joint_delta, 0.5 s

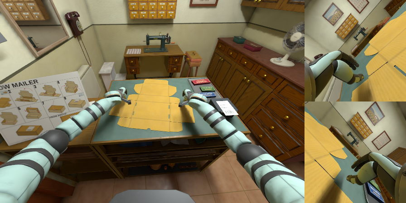R joints 42 30 -28 76 19 -53 57, 675 -222 54, 42 -1 -91, 91 -2 42, 22, tips 13 22 105, 18 57 106, 4 56 105. L joints 52 32 -44 68 21 -48 68, 697 189 54, 41 -1 -91, -91 2 -41, 23, tips 13 -22 104, 17 -57 105, 4 -57 105. Torso joints 293. Base. Head 0 40. Camera 116 1 565, 71 0 -70, 0 -100 0

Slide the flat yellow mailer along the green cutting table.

R497511478494497573464498t500501500i500499499m500500500 L525449518390408540543498t500499500i500501501m500500500 B500500500 E501500
